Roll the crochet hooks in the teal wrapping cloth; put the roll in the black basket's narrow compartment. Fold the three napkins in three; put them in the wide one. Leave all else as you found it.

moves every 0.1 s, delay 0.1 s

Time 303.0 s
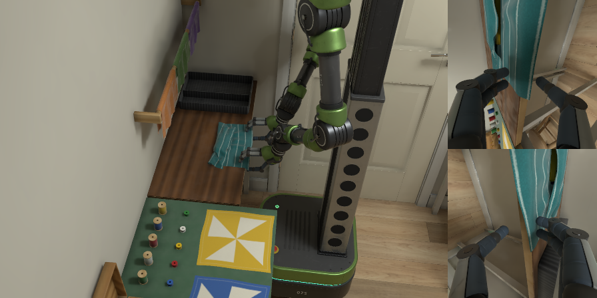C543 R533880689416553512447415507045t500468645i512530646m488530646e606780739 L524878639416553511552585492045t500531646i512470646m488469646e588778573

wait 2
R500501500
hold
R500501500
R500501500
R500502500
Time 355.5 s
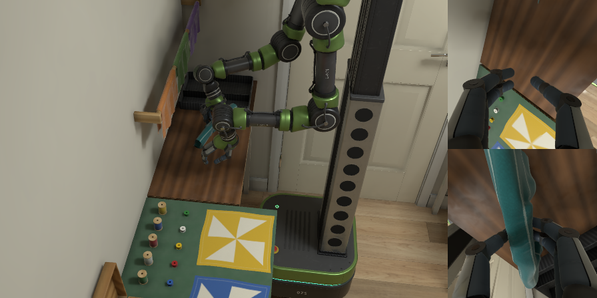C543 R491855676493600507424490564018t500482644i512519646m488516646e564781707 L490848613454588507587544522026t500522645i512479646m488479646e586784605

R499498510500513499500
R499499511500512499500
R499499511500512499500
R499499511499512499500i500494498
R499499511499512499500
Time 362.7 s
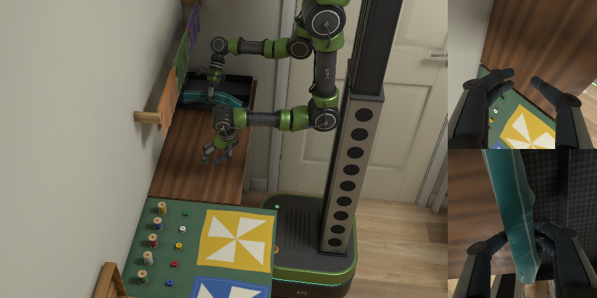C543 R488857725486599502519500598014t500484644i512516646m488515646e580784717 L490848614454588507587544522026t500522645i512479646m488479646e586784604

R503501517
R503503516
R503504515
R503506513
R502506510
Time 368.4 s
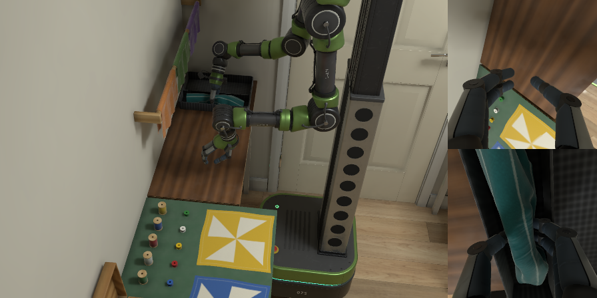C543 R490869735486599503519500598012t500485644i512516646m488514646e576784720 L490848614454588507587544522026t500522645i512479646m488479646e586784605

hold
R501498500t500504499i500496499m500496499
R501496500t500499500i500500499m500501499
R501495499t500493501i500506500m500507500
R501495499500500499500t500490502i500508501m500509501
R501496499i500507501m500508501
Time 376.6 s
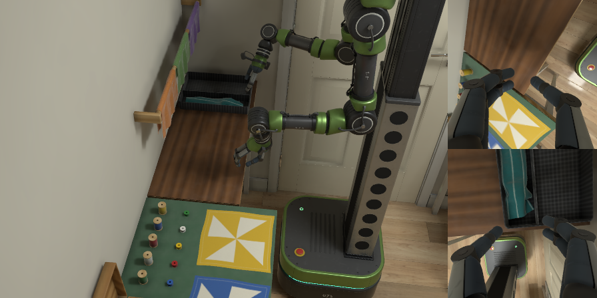C543 R529843731466594505514500599066t500458646i512541647m488542647e627784706 L519848610454588507587544522027t500522645i512479646m488479646e616784600

hold
hold
hold
R500499500 L500499500
R500499500e500505500 Le500505500
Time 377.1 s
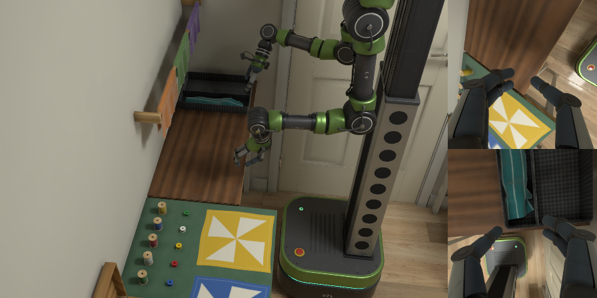C543 R529843731466594505514500599066t500458646i512541647m488542647e627784706 L519848610454588507587544522027t500522645i512479646m488479646e616784600

Re500510500 Le500510500
Re501515500 L501499500e501515500
Re500519500 Le501519500
Re500522500 Le500522500
Re499524500 Le499524500
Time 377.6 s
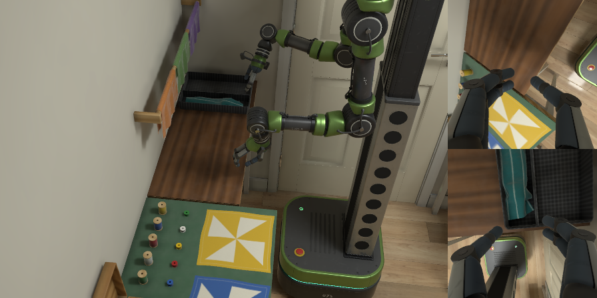C543 R529843731466594505514500599066t500458646i512541647m488542647e627790706 L519848610454588507587544522027t500522645i512479646m488479646e616790600

Re499525501 Le499525500
Re498524501 Le498524500
Re498521501 Le498521500
R501500500e498517501 L501500500e498517500
Re498512501 Le499513500
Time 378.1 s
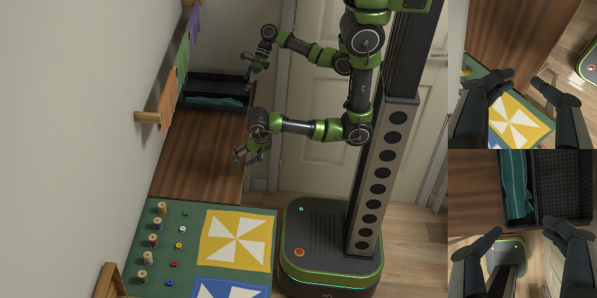C543 R529843731466594505514500599066t500458646i512541647m488542647e627799706 L519848610454588507587544522027t500522645i512479646m488479646e616799600

hold
hold
hold
hold
R500499501502499501500t500505500i500495500m500495500 L500499504500501502500t500509500i500491500m500491500
R499497503504497503500 L499497509500502503500t500514500i500486500m500486500
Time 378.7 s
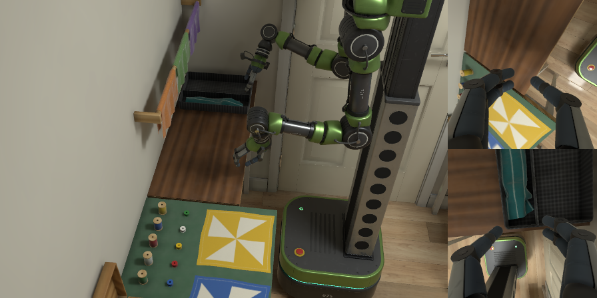C543 R529843731466594505514500599066t500458646i512540647m488542647e626801706 L519848610454588507587544522027t500523645i512478646m488479646e616801600

R498495507507495505500m500495500 L498494517499503506500m500487500
R496493510510493506500t500503500m500498500 L497492524499504509500t500507500
R495492513513491507500t500507499i500495499m500495499 L496490530499505511500i500497500
R494491514514489509500t500501500i500499500m500499500 L495488534499505513500
R494490515515488510500 L494487537499506514500
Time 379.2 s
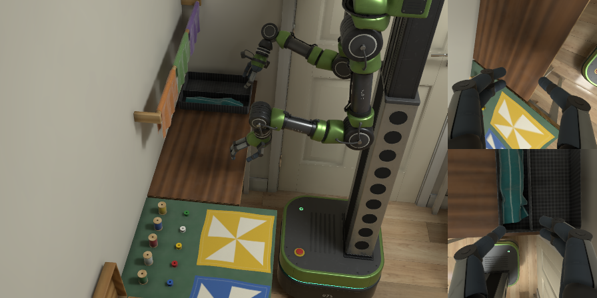C543 R527840735458590513506489599051t500466645i512534646m488535646e627801706 L517845618445583508583553517054t500536645i512465646m488465646e619800598

R494490516516488510500i500502500 L494487538499506514500
R494490516516488510500 L494487539499507514500
R493489516516488510500t500499500 L494487538499507514500
R493489516516488510500 L494487538499507515500
R493490516517489510500 L494487538499506515500
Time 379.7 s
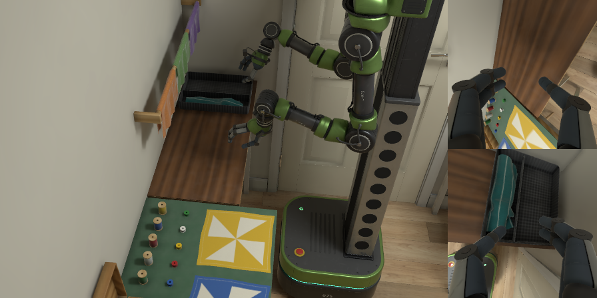C543 R523836742443579523492467594054t500464646i512536646m488536647e629801705 L514839634431571512572569509055t500536645i512465646m488465646e619800594

R494490516517489510500 L494487539499506515500
R494490516517489510500 L493487539499507514500
R494490517516488510500 L493487538499507514500
R494490516516489510500 L493487538499507514500
R493490516516489510500 L494487538499506514500
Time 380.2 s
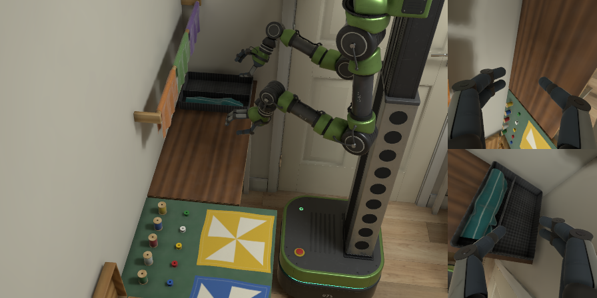C543 R520832749429564529484445582055t500464646i512536646m488536647e630801703 L511834650419556517557582502055t500536645i512465646m488465646e616800592

R493490516517490510500 L494487539499506514500
R493491516517491510500 L494488538499506515500
R493492515517493511500 L493488538500506515500
R492492514516494512500 L493489538500506515500
R492492514516495512500 L493489538501505515500
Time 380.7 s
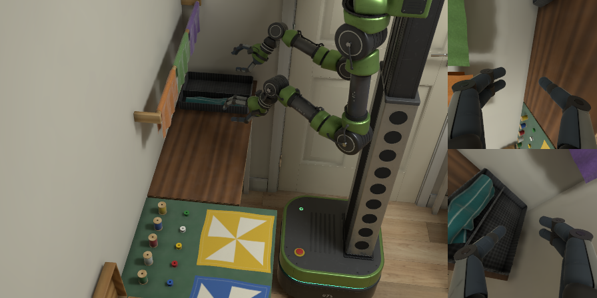C543 R516828755417545532483425564055t500463646i512536646m488536647e632800702 L507829666411539523539592497055t500536645i512465646m488465646e611801594

R492492513517496513500 L493490538501505516500
R492492513517497513500 L492490539502504516500
R491493512517498514500 L492491539502504517500
R491493512516499514500 L492491539503504517500
R490493512516499515500 L493492538504504517500
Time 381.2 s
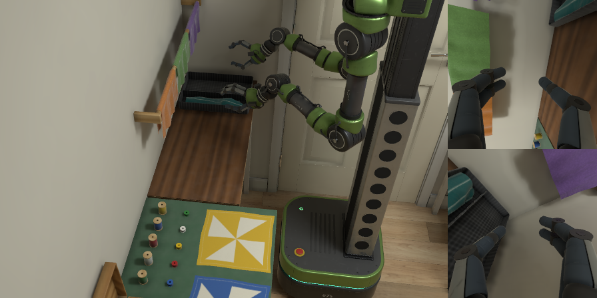C543 R512825761409521535496410544055t500463646i512536646m488536647e633800700 L504825682406517529517598497055t500536645i512465646m488465646e605802599

R490493511516500515500 L492492538505503517500
R490493511517501515500 L492493538505502517500
R490493511517501515500 L491493538505502518500
R490493511517501516500 L491494539506502518500
R490493511516501516500 L491494539506503518500
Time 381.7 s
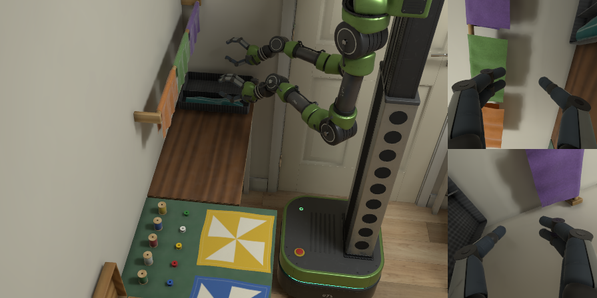C543 R507821766407494537515404522055t500463646i512536646m488536647e632800701 L500821698406492532493600503055t500536645i512465646m488465646e599801608

R490493511516501516500 L492494539507503518500
R490494512516501515500 L492494539506502518500
R490494512516501515500 L491494539506502518500
R490494512516501515500 L491494539506502518500
R491495511515501514500 L492495536506502516500
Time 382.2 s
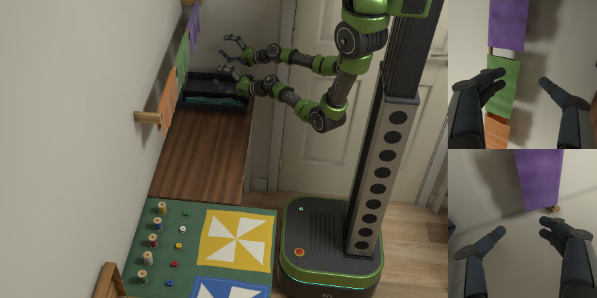C543 R503818771412465532537407500055t500463646i512536646m488536647e626801705 L496818714412465532467594512055t500536645i512465646m488465646e591798624

R492495511513501512500 L493495532506502514500
R494496508511501509500 L495496524504502511500
R496496505508501507500 L496496517503502509500
R498497502505501504500 L499497509
L500497504
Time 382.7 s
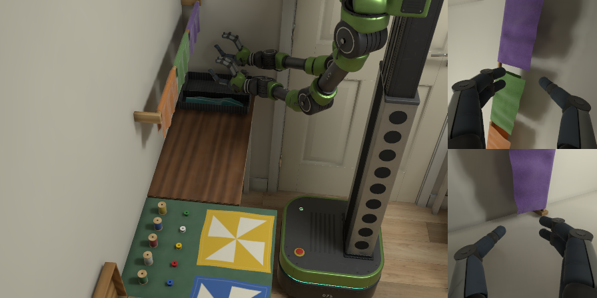C543 R499817775419448526550414485055t500463646i512536646m488536647e620802710 L493817726421448532452585519055t500536645i512465646m488465646e583791638

hold
hold
R501499499
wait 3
L500499497
hold
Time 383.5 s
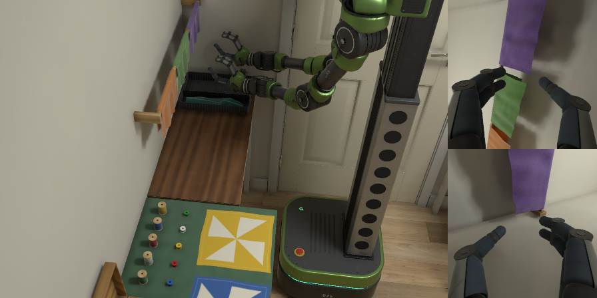C543 R499816775419447526550415484055t500463646i512536646m488536647e620802710 L493816727421447532451585520055t500536645i512465646m488465646e583791638

hold
L501499498
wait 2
R498497499 L498497500
R493496500 L493496501
R487493502 L486493502500499500500
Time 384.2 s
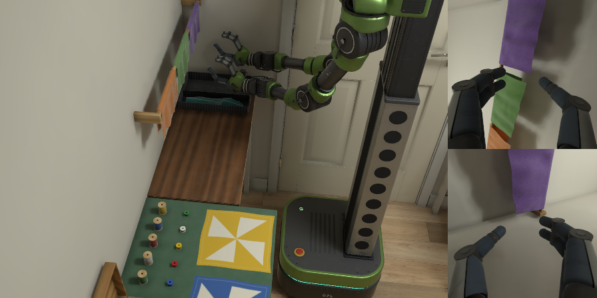C543 R499816775419447526550415484055t500463646i512536646m488536647e619802710 L492816726421447532451585520055t500536645i512465646m488465646e583791638

R481491503 L481491503
R476489504 L476489504501499500500
R472487504500499500500 L472487505501498500500
R470486505 L470487505
R470487505 L470486506
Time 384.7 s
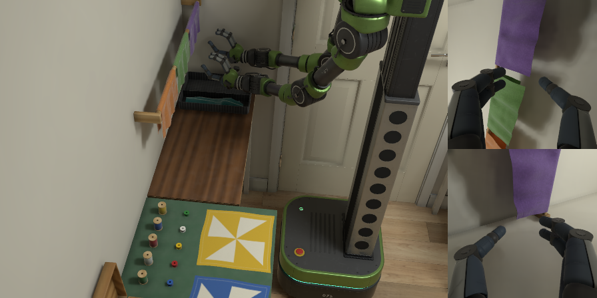C543 R490812777419447526551415484055t500463646i512536646m488536647e612801715 L483812728421447530450585519055t500536645i512465646m488465646e576786644

R472487505 L472487505500499500500
R476489504 L475488505500499500500
R481491502 L480491503
R486493501 L486493502500499500500
R492495500500499500500 L492495500
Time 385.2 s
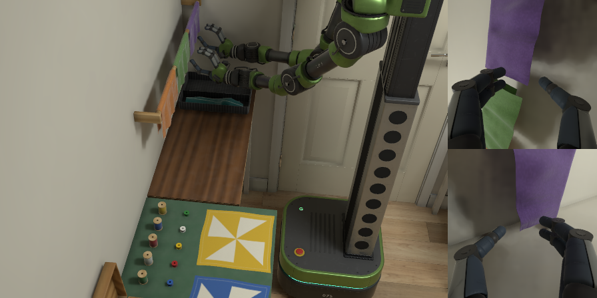C543 R479808779419447525551415484055t500463646i512536646m488536647e605800719 L472808731421447529450585519055t500536645i512465646m488465646e568779651

R497497500
hold
hold
hold
hold
hold
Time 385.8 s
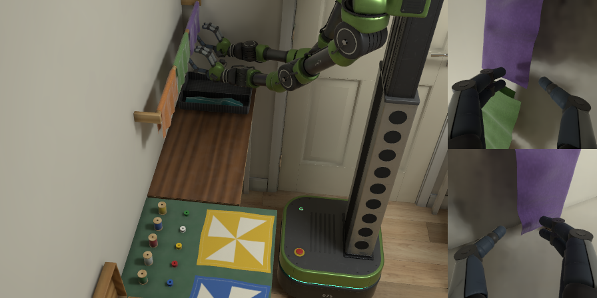C543 R478808779419447525551415485055t500463646i512536646m488536647e604800719 L471808731420447529450585518055t500536645i512465646m488465646e567777652

R501498498
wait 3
R501493499 L501495499
R501489499 L501491499
R501485499 L501488499
R502484499 L501486498
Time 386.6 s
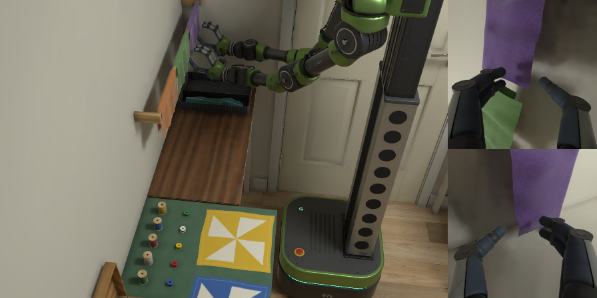C543 R478805779419447525551415485055t500463646i512536646m488536647e604800719 L471806731420447529450585518055t500536645i512465646m488465646e568779650

R501483499 L501485498
R501483499 L501486498
R501483499 L501486499
R501484499 L501487499
R501488499
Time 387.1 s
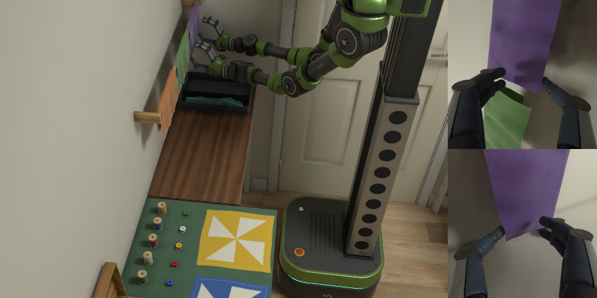C543 R478799779419447525551415485055t500463646i512536646m488536647e605800718 L470801731420447529450585518055t500536645i512465646m488465646e571782647

hold
hold
hold
L501498498
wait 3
R501500498t500505500i500495500m500495500 L501500499t500495500i500505500m500505500
R500501499 L501501499
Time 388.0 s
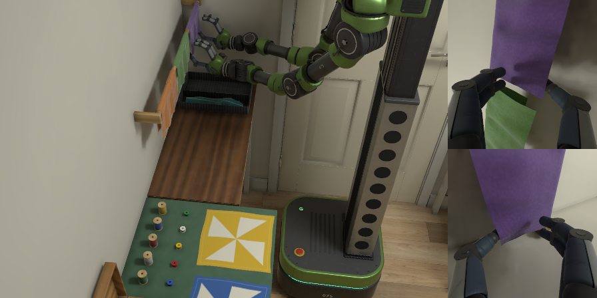C543 R478797779419447525551415485054t500464646i512536646m488535647e606800718 L470800731420447529450585518055t500536645i512465646m488465646e571783647

R500502499t500505500i500495500m500495500 L500502500t500495500i500505500m500505500
R500502499t500505500i500495500m500495500 L500502500t500495500i500505500m500505500
R500502499t500505500i500495500m500495500 L500502499t500495500i500505500m500505500
R501502499t500505500i500495500m500495500 L500502499t500495500i500505500m500505500
R501502499t500505500i500495500m500495500 L500502499t500495500i500505500m500505500
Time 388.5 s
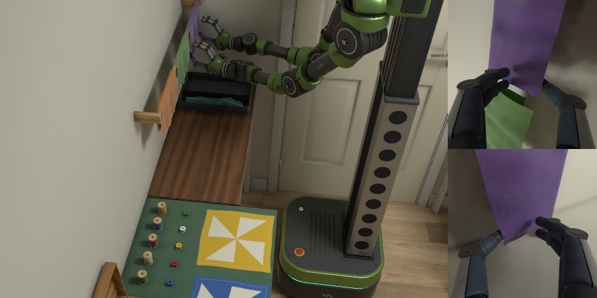C543 R477799779419447525551415485039t500472646i512528646m488528647e605800719 L470801732420447529450585518039t500528645i512473646m488472646e570781648

R501502499t500505500i500495500m500495500 L500502499t500495500i500505500m500505500
R500502500t500505500i500495500m500495500 L500502499t500495500i500505500m500505500
R500502500t500505500i500495500m500495500 L500502499t500495500i500505500m500505500
R500502499t500505500i500495500m500495500 L500502499t500495500i500505500m500505500
R500502499t500505500i500495500m500495500 L500502499t500495500i500505500m500505500
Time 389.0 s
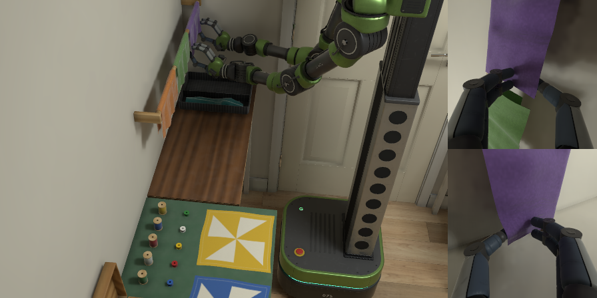C543 R477800780419447525551415485024t500479646i512521646m488520647e605800719 L470802732420447529450585518024t500521645i512480646m488480646e569780649

R501502499t500505500i500495500m500495500 L501502499t500495500i500505500m500505500
R501502499t500505500i500495500m500495500 L501502499t500495500i500505500m500505500
R501502499t500505500i500495500m500495500 L501502499t500495500i500505500m500505500
R500502499t500505500i500495500m500495500 L500502499t500495500i500505500m500505500
R500502499t500505500i500495500m500495500 L500502499t500495500i500505500m500505500
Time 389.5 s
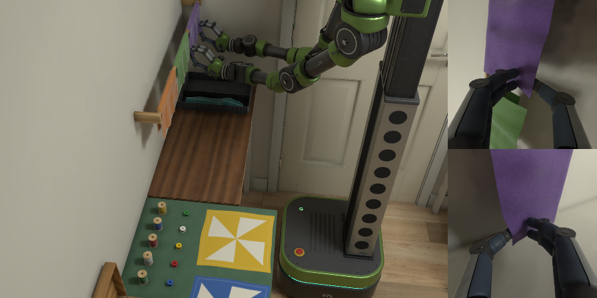C543 R477801780419447525551415485009t500487646i512513647m488513647e604800719 L469804732420447529450585518009t500513645i512487647m488487646e568779651

R500503499t500505500i500495500m500495500 L500502499t500495500i500505500m500505500
R500503500t500505500i500495500m500494500 L500502499t500495500i500505500m500505500
Rt500505500i500495500m500494500 L500502499t500495500i500505500m500505500
R501501499t500505500i500495500m500494500 L501501499t500495500i500505500m500505500
R501500499t500506500i500495500m500494500 Lt500494500i500506500m500505500
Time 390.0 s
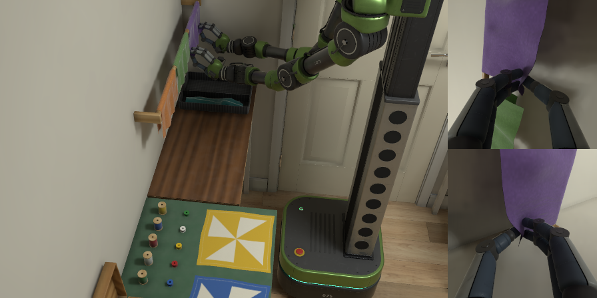C543 R477803780419447525551415485000t500494646i512507647m488506647e604800719 L469805732420447529450585518000t500507646i512493647m488493647e566776652

Rt500505499i500494500m500494499 Li500507499m500506499
Rt500506497i500495498m500494497 Lt500494497i500506498m500505498
Rt500512494i500491496m500489495 Lt500488494i500511495m500510496
Rt500517491i500488494m500485493 Lt500483491i500514493m500514494
Ri500487494 Li500514493
Lm500513494
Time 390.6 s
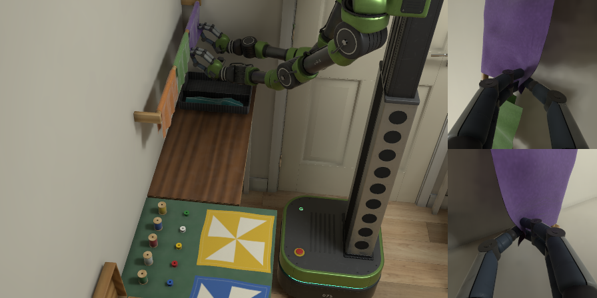C543 R477803780419447525551415485000t500495646i512504647m488504648e604800720 L469805732420447529450585518000t500505647i512495648m488496648e566776653

Ri500488494
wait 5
R505497498500500499500 L505497497499499498500
R510496497500500497500 L510495496499499496500
R518493495499500494500 L518492495498499494500
R525491494498499491500 L526489494498498491500
R531490494497499488500 L532487493497498489500
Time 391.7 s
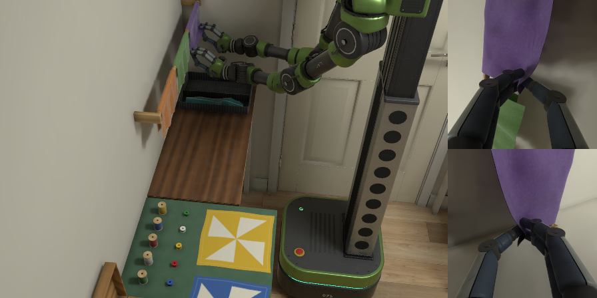C543 R480802779417451525547413486000t500495646i512504647m488504648e609801717 L472804732418451528454587516000t500505647i512495648m488496648e573784646

R535490495496500486500 L535486493496498487500
R537489495496500484500 L537486493495498486500
R537489495496500484500 L537486493495498485500
R537488494496500484500 L537487493496498485500
R536488493496500484500 L537487493496498484500
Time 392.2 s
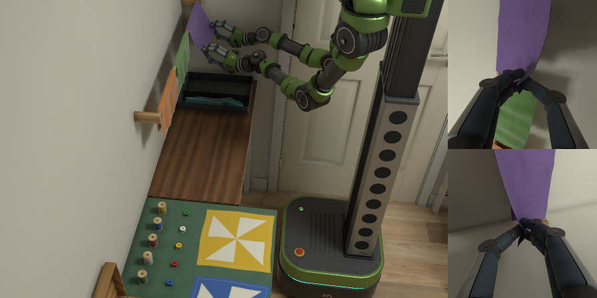C543 R494799777408470526528404491000t500495646i512504647m488504648e621802709 L486799729409469528471595509000t500505647i512495648m488496648e585793636

R536488493496499484500t500516492 L536487493496497484500
R535488492496499484500 L536486492495497484500
R534487492496498484500 L535487492495497484500
R532487490496498484500 L534487491496498484500
R530488488496498485500 L532488489496498485500
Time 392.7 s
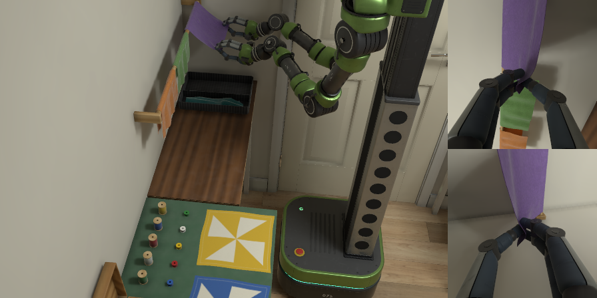C543 R508795774404494526506400498000t500495646i512504647m488505648e626801704 L500795726404493526493600502000t500505646i512495648m488496648e590795633

R527490485496498486500 L528489486496497485500
R524491482497498487500 L525491482497497486500t500484492
R520493478497498488500 L521492479497497487500
R516495475498498489500 L517494476498498489500
R513496472498498490500 L514495473498498490500
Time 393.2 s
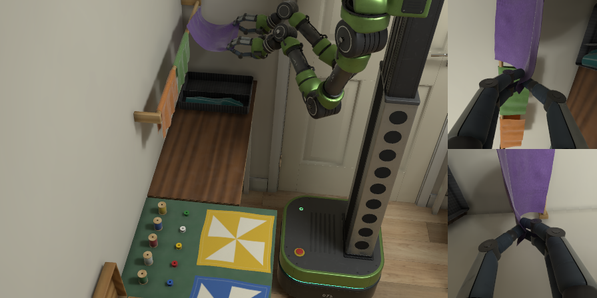C543 R518792768404514523486401503000t500496646i512504647m488505648e628801702 L511792720404514523513599497000t500505646i512495648m488496648e592796631

R509498469498498492500 L510498469498498492500
R506499466498498493500 L507499466498497493500
R504501463499498494500 L504500463498497493500
R502501462499498494500 L503501462499498494500
R502502461499498494500 L502502461499498494500
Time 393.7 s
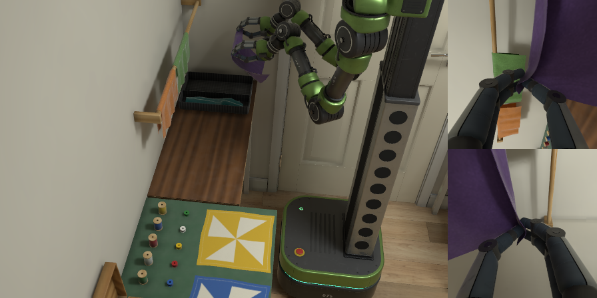C543 R521792755405525520475403505000t500496646i512504647m488505648e633800701 L514791707405525520525597495000t500505646i512495648m488496648e593798624

R502501461499498495500 L502502461499498495500
R503502461499498495500 L502502461499498495500
R503503462499498495500 L503503461499498495500
R504504463499498495500 L504504462499499495500
R505505463499498495500 L505505462499499495500
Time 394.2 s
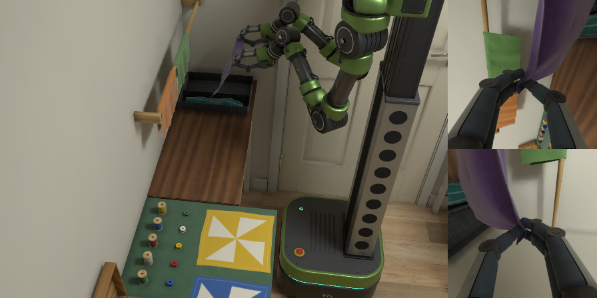C543 R521794739407533518468406506000t500496646i512504647m488505648e639799703 L515793691407533518532594494000t500504646i512495648m488496648e596800615

R507506463499499495500 L506505463499498495500
R509507464499499495500 L508507463499498495500
R510508464499499496500 L510508464499498495500
R511509465499498496500 L512509464499499496500
R513510466499499496500 L513509465499499496500
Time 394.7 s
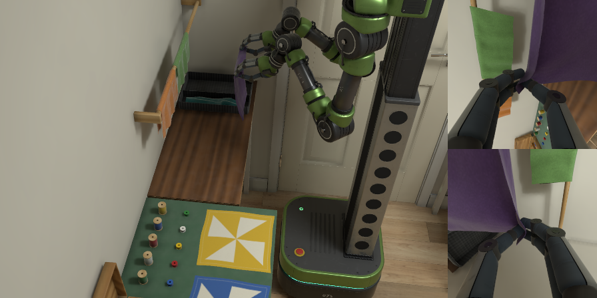C543 R524797724410539516461408506000t500496646i512504647m488505648e644798707 L517796676410540516539592493000t500504646i512495648m488496648e601801605

R514510466499499496500 L514510465499499496500
R514511466500499496500 L514511466500499496500
R514511466500499496500 L514512466500499496500
R514512466499499496500 L514512466500499497500
R515512467499499496500 L515512466499499497500
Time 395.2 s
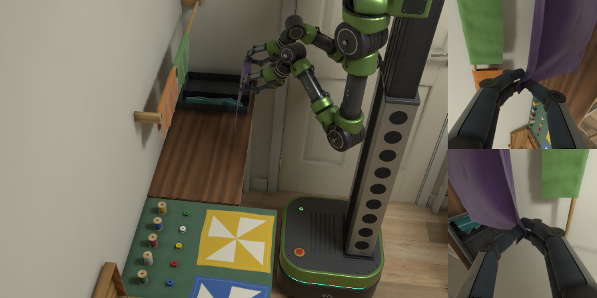C543 R529801711412544515456410506000t500496646i512504647m488505648e648797714 L522801662412545515545589493000t500504646i512495648m488495648e609801593

R515512467499499496500 L515511466499499496500
R515511467499498497500 L515511466499499496500
R514511467499498497500 L514511466499499496500
R514512467499499496500 L514511467499499496500
R513511469499499496500 L513511469
